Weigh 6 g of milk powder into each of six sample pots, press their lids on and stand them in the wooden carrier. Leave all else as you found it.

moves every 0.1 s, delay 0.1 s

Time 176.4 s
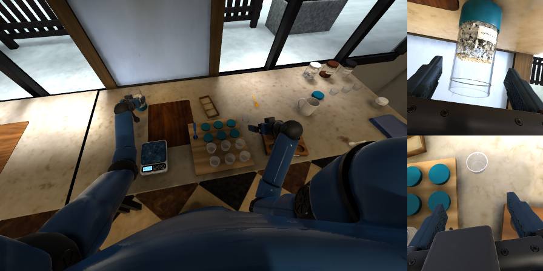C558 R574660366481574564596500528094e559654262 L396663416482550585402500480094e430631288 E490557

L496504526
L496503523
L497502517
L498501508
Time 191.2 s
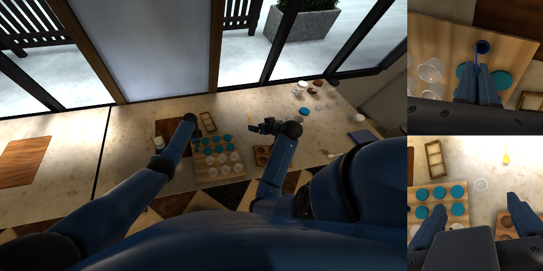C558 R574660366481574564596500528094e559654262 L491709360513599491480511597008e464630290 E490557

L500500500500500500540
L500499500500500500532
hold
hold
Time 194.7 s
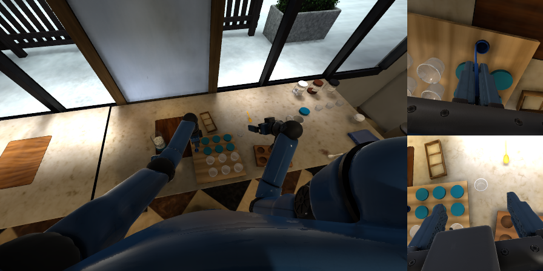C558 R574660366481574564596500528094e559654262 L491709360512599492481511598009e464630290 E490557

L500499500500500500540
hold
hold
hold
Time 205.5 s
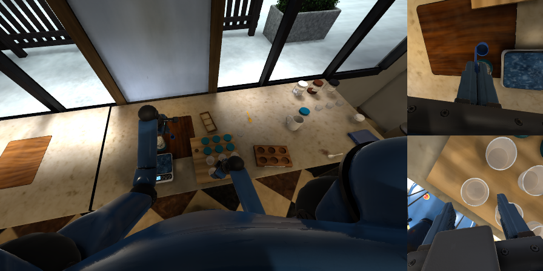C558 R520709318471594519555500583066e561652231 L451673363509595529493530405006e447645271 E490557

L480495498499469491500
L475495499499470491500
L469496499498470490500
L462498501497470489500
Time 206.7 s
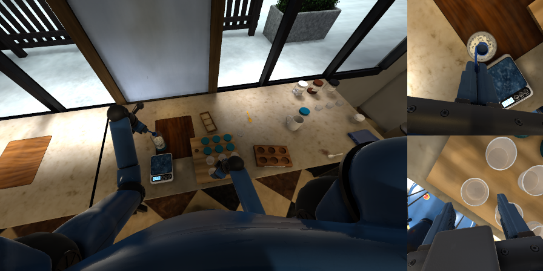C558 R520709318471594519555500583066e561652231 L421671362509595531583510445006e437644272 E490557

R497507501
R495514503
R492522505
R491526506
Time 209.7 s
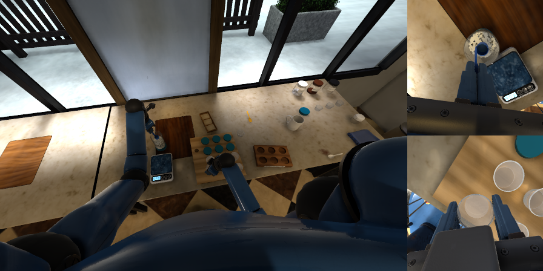C558 R508709323471594518553500585051e560654240 L425681367494599511581511442006e440637283 E490557

R447501510499492501500 L505532505499500505500
R447501509500492501500 L503528501501500502500
R448500509500492500500 L501519499500500501500
R448500509500492500500 L500514498499500502500
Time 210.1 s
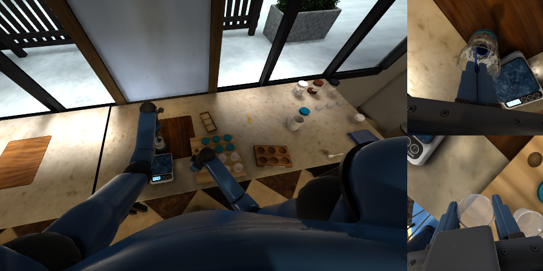C558 R485709326469594514542500591051e552654254 L427693369486599504580514441006e443634287 E490557

R448500509500492501500 L499510497497500503500
R448501510500492501500 L499501496494500504500
R448501510500492501500 L499491495492500504500
R449500510500492500500 L498483496492500502500
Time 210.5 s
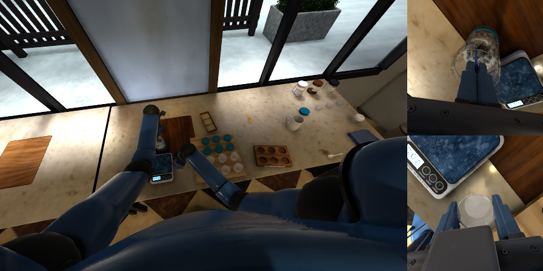C558 R462710330468594510531500595051e538652268 L427697369482598500579514440006e444633289 E490557

R450500509500492500500 L497479499494499499500
R452503508500492500500 L496481500500499496500
R459508507500493501500 L497485500507500494500
R475515504501496501500 L498491498511500492500
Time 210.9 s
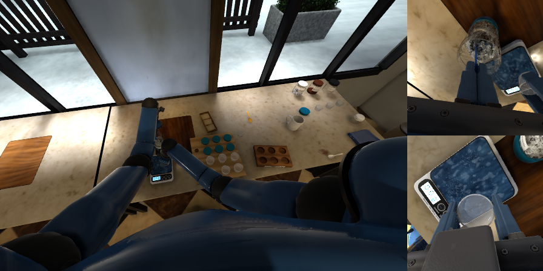C558 R440711334467594506519500598051e520643280 L426689368483598493580510440006e443630292 E490557

R490521501 L497493497513500491500
R499518500 L496494495514500490500
R501510500500500500500 L495494493514500489500
L494495491514500489500
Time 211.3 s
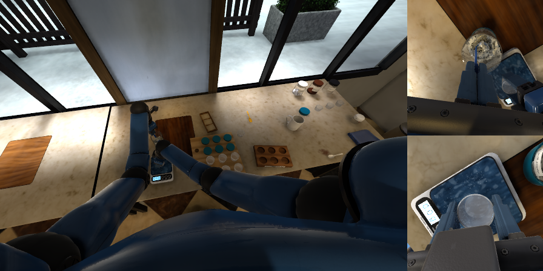C558 R433718335466594505515500599051e512637285 L425686367496599512581510442006e440638281 E490557

R501501500 L493495491514500490500
L493496491514500489500
L494496492514500489500
R501501500 L495497494512500491500
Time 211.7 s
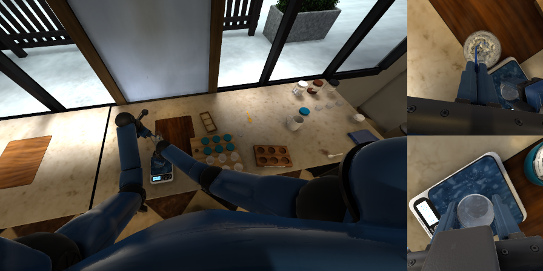C558 R433719335466594505515500599051e512637285 L422684363512594533582510444006e437645268 E490557

L496497495509500493500
L498498497505500496500
hold
hold
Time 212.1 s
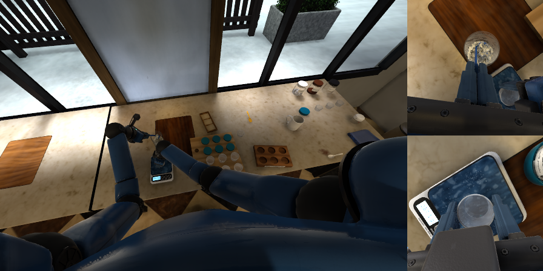C558 R433719335466594505515500599051e512637286 L420683361521586546583509446006e437648261 E490557

hold
hold
hold
R501501500500500500515
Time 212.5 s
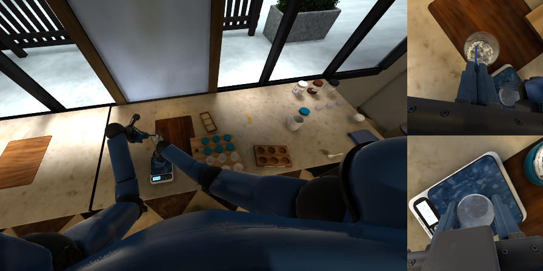C558 R433719335466594505515500599051e512637285 L420683361521586546583509446006e437648261 E490557

hold
hold
hold
hold
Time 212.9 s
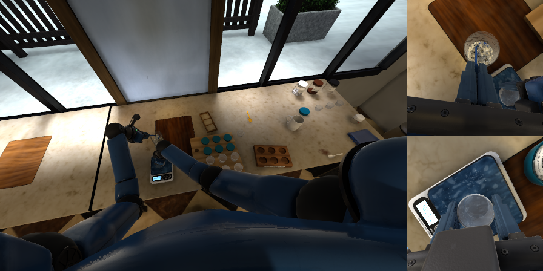C558 R433719335466594505515500599051e512637285 L420683361521586546583509446006e437648261 E490557

hold
R500498500 L500500500
R502492499
R506484498
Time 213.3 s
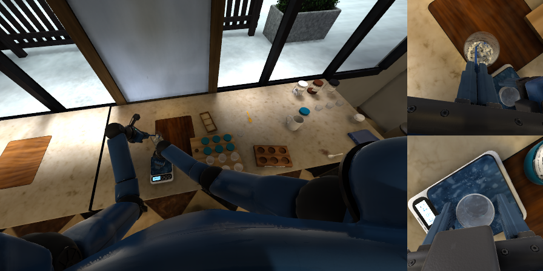C558 R433719335466594505515500599066e512637285 L420683361521586546583509446006e437648261 E490557

R512471496500499501500
R518461493500497502500
R523460488500492504500
R525464484500488505500
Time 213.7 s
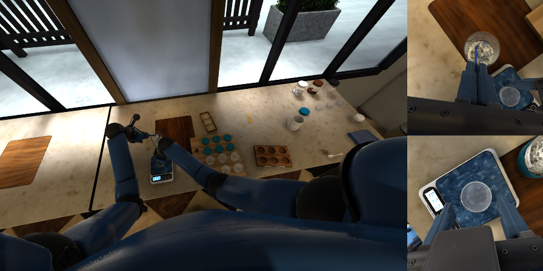C558 R438707333465593505513500599066e521643280 L420683361521586546583509446006e437648261 E490557

R520473486500490505500
R512483490500493503500
R505492496500496501500
R501498499
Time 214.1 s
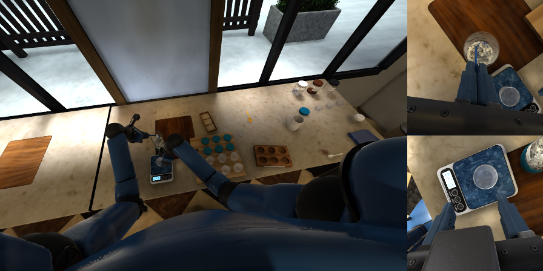C558 R447695328458591500499500600066e530648274 L420683361521586546583509446006e436648261 E490557

hold
hold
L501492501498500502500
L503484502496500504500
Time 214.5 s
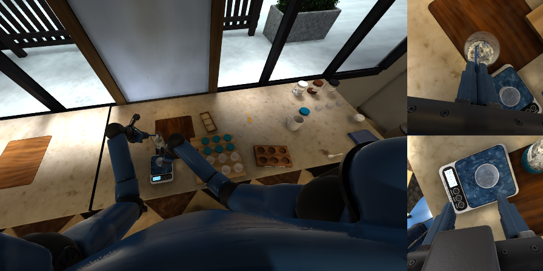C558 R447695328458591499498500600066e531648274 L420683361521586546583509446006e437648261 E490557

L504474504493500506500
L505470503490500507500
L506476491491500506500
L508488477494500505500
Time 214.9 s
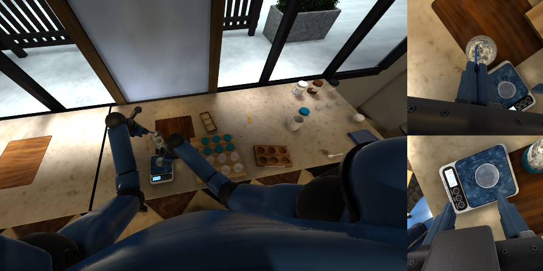C558 R447695328458591499498500600066e530648274 L421673362514592537583510445006e437645268 E490557

L509498467495500503500
L508504463496500502500
L507513464
L506523468500500500500
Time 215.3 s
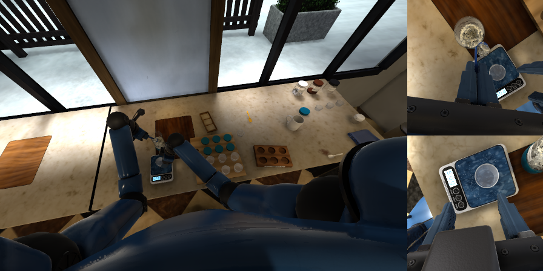C558 R447695328458591499498500600066e530648274 L425671349509595530582510444006e440648262 E490557

L505529472502500498500
L505531474503500498500
L505530475503500498500
L504528477504500497500
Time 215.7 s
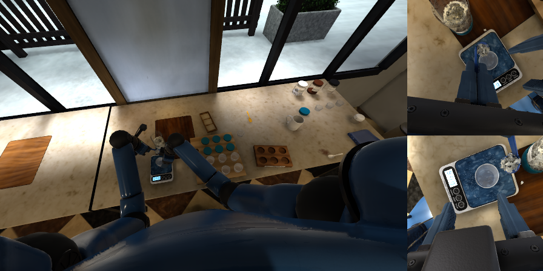C558 R447695328458591499498500600066e530648274 L428681338510594531582510444006e444653245 E490557

L500520483508500494500
L496511489511500491500
L495508493513500489500
L495509494514500489500
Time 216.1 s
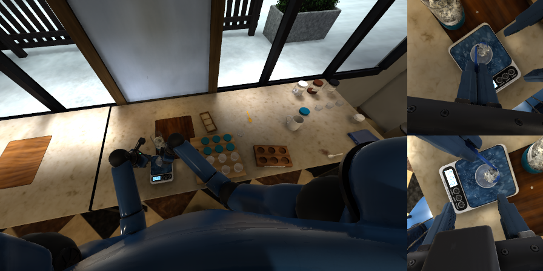C558 R447695328458591499498500600066e530648274 L428691329518589542583509445006e448654232 E490557

L495509494514500490500
L496509494514500490500
L496509494514500489500
L496510494514500489500
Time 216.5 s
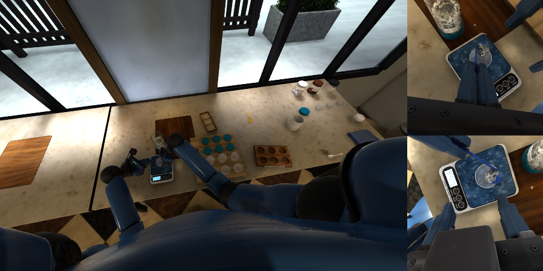C558 R447695328458591499498500600066e530648274 L426695326531574560584507447006e453654225 E490557

L496511495514500490500
L497511496514499490500
L497511496514500489500
L497511496513500489500
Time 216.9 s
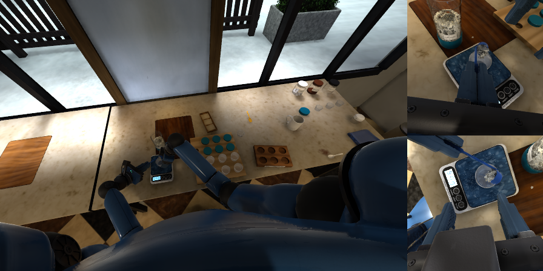C558 R447695328458591499498500600066e530648274 L425700324541553574586505449006e455654224 E490557

L497510497513500490500
L499510497514500490500
L499508497514500489500
L499505497514500489500
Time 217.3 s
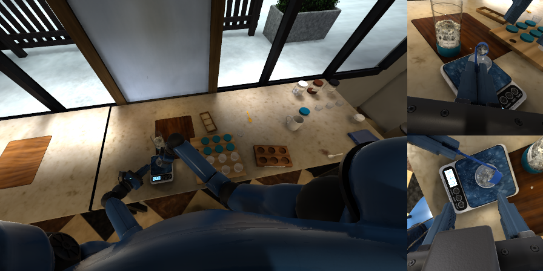C558 R447695328458591499498500600066e530648274 L423705322548528583586503450006e452654228 E490557

L498504498514500489500
L499504499513501490500
L500503500511501491500
L501502501509500493500
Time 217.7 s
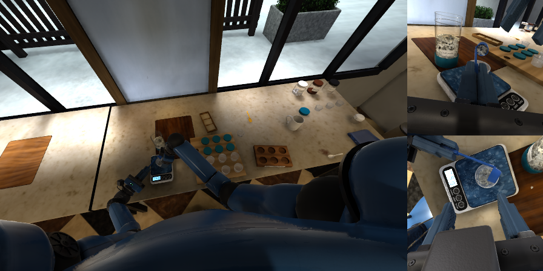C558 R447695328458591499498500600066e530648274 L423707321551502586586499449006e442654235 E490557

L503501504
L505500505501500499500
L500500498
L494500490
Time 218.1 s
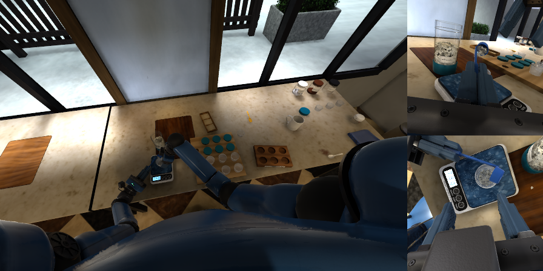C558 R447695328458591499498500600066e531648274 L424708323550491586586498450006e437653240 E490557

L498500496
L504500506
L503500505
L499500498
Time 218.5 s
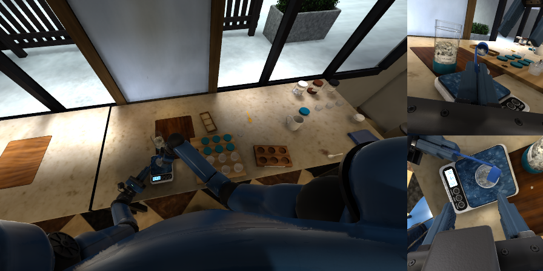C558 R447695328458591499498500600066e530648274 L423708321550491586586498450006e436653240 E490557

L498500496
hold
hold
hold
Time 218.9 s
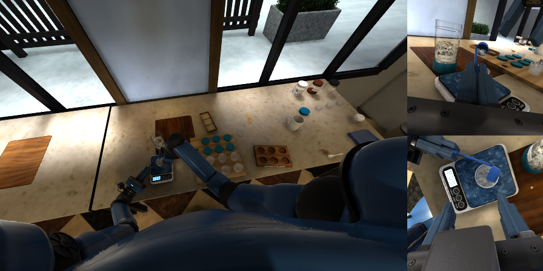C558 R447695328458591499498500600066e530648274 L423708321550491586586498450006e436653240 E490557

hold
L500498500496500503500
L500495500491500507500
L501493500488500509500
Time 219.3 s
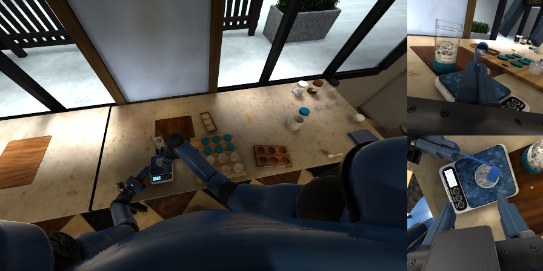C558 R447695328458591499498500600066e531648274 L423708321550494586586498449006e438654238 E490557

L501492500487500510500
L501491501486500511500
L501491502486500511500
L501490503486500511500
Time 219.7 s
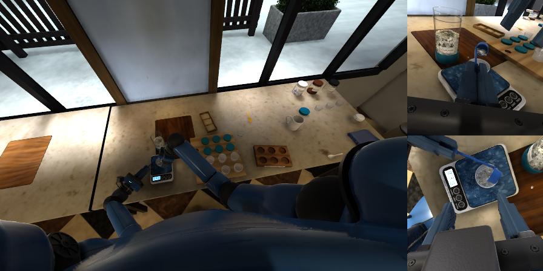C558 R447695328458591499498500600066e530648274 L423704322550520585586501449006e450654230 E490557

L501487505486500511500
L501479510486500511500
L499470516486500511500
L498465520486500511500
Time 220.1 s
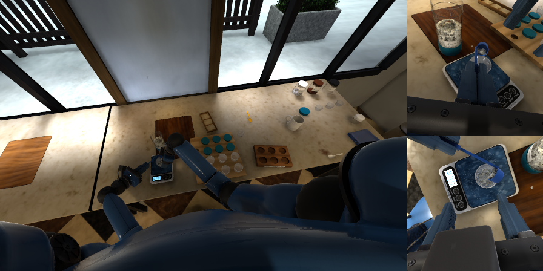C558 R447695328458591499498500600066e530648274 L423698324544546577586504449006e454654225 E490557

L498463522486500511500
L499462522486500511500
L499464523485500511500
L499469527485500511500
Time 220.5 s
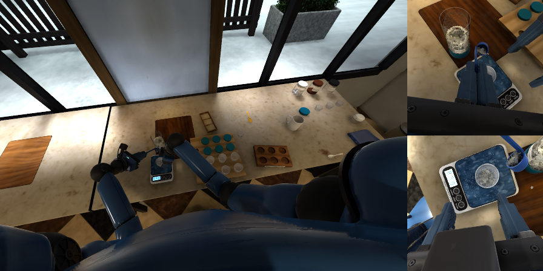C558 R447695328458591499498500600066e530648274 L423682333534568565585507448006e448654231 E490557

L499475532486500511500
L498483540486500511500
L498491546485500511500
L499497544486500510500
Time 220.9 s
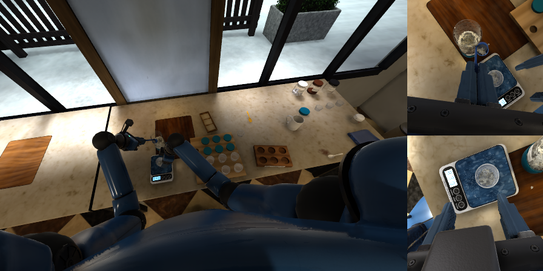C558 R447695328458591499498500600066e530648274 L422671348521586547584509446006e439651253 E490557

L500502537487500510500
L503510524487500511500
L506517513486500511500
L507521508486500511500
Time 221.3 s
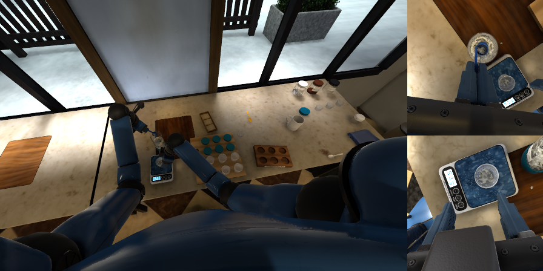C558 R447695327458591499498500600066e530648274 L421671363509595530582510444006e437642275 E490557

L507523508486500512500
L507527508488500512500
L506529506490500511500
L503529503494500509500
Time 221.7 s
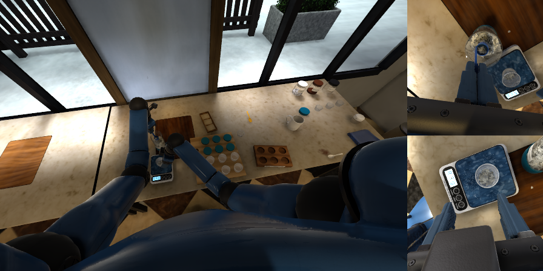C558 R447695328458591499498500600066e530648274 L424683368490599506580512442006e441635286 E490557

L502527501497500506500
L501524499
L501518499
L503509501502500496500
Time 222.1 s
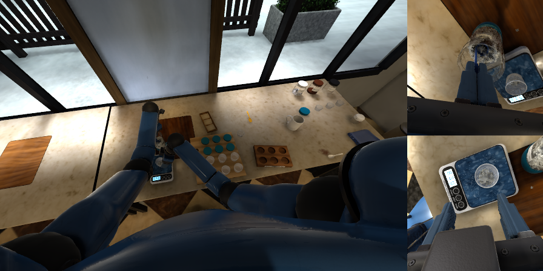C558 R447695328458591499498500600066e530648274 L425695369480598499579515441006e444632290 E490557

L506500502503500493500
L505490502503500492500
L503483501503500493500
L497477498503500495500
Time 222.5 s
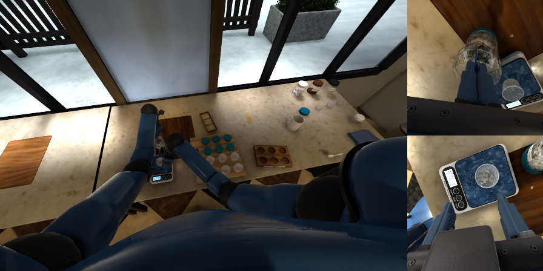C558 R447695328458591499498500600066e530648274 L427696369488599502580511441006e443633288 E490557

L491475494504500496500
L489481492507500495500
L490489490511500493500
L491492489514500491500
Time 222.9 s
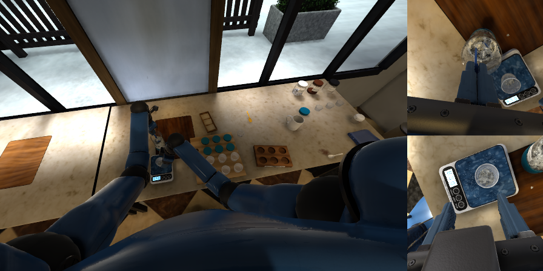C558 R447695328458591499498500600066e530648274 L424686367496599510581509442006e440637283 E490557

L492494489515500490500
L493495490514500489500
L493495492514500489500
L494493494512500491500
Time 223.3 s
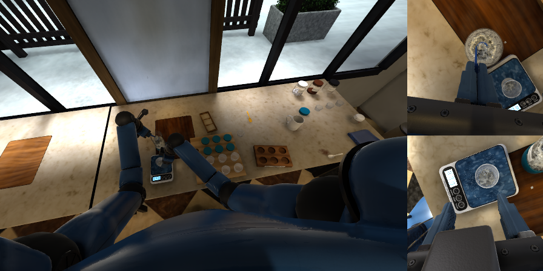C558 R447695328458591499498500600066e530648274 L421683363510594532582510444006e437645269 E490557

L497489496507500494500
L501477500499500500500
L505468502493500506500
L508472494491500507500
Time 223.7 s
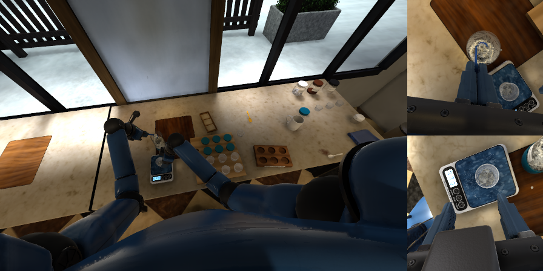C558 R447695328458591499498500600066e531648274 L420677361517589541583509445006e436647265 E490557

L509484480492500506500
L509495468494500505500
L510503462495500503500
L509514463498500501500
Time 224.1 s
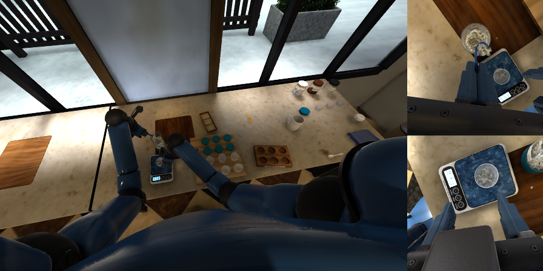C558 R447695327458591499498500600066e530648274 L423670353509595531582511444006e438647265 E490557

L508524466501500499500
L506530470502500498500
L506532473502500498500
L505531475503500497500
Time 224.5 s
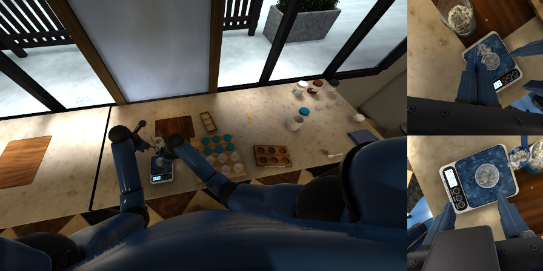C558 R447695328458591499498500600066e530648274 L427677340509595530582510444006e443652250 E490557

L504527478505500496500
L500519484509500493500
L496511489513500490500
L494509492515500489500
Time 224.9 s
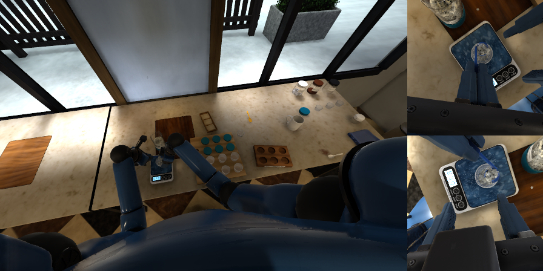C558 R447695328458591499498500600066e530648274 L429690329515591538583509445006e447654234 E490557

L494510493515500489500
L495510493515500489500
L495510494515500489500
L495511494515500489500
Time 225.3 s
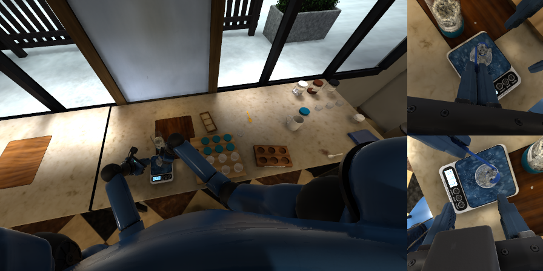C558 R447695328458591499498500600066e530648274 L426695326530576558584508447006e453654225 E490557

L496511494515500489500
L497511495514499489500
L497512496514500489500
L497513496515500489500
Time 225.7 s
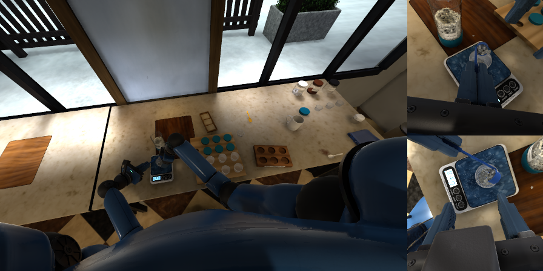C558 R447695328458591499498500600066e530648274 L424700323540555573586505449006e455654224 E490557

L497512497514500489500
L499510497512501490500
L499508498510500492500
L499505499506500496500
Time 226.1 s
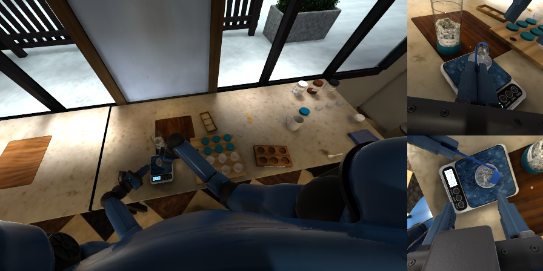C558 R447695328458591499498500600066e530648274 L423705322548531582586502449006e452654228 E490557

hold
hold
hold
hold
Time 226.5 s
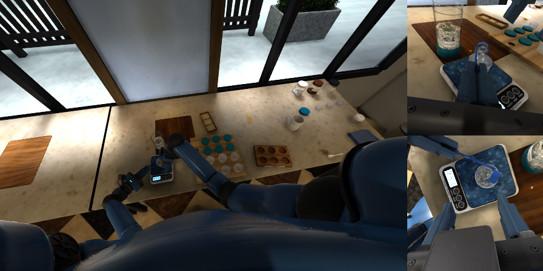C558 R447695328458591499498500600066e530648274 L423706321549525584586502449006e450654229 E490557

hold
hold
hold
L500503499506500494500
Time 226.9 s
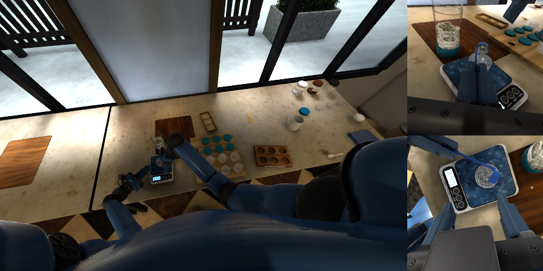C558 R447695328458591499498500600066e530648274 L423706321549525584586502449006e450654229 E490557

L500507499513500489500
L498508499516500488500
L498504500507500495500
L500498501494500505500
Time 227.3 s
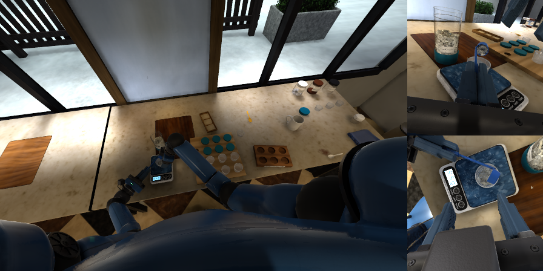C558 R447695328458591499498500600066e530648274 L423709321551505586586499449006e442654235 E490557

L503496500488500509500
L502496499492499506500
hold
hold
